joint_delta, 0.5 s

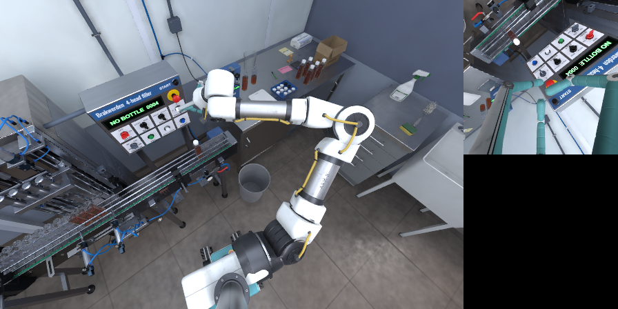R joints 146 43 -120 115 102 -54 33, 631 -105 1425, 60 27 -75, 58 51 64, 9, tips 0 1 199, 13 8 146, -14 8 146. Torso joints 489. Base. Camera 38 -36 1998, 47 -20 -86, -40 -91 0

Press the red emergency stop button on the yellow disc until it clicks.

R397496473569125537931501i501500500m500500501
